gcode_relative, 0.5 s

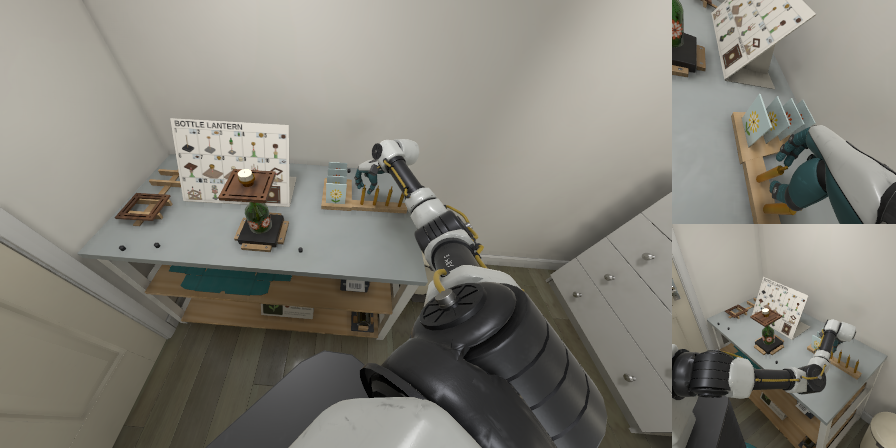R 512 -608 824, 0 0 -100, 100 1 0, 28, tips 15 26 125, 23 68 126, 6 68 125, -10 40 66, -22 39 60. Base. Head -41 46. Camera 84 -59 1400, 47 -45 -75, -66 -75 4

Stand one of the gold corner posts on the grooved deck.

G91 G1 X-0.4 Y0.0 Z-25.1 A0.0 B0.0 C0.0 S27.9
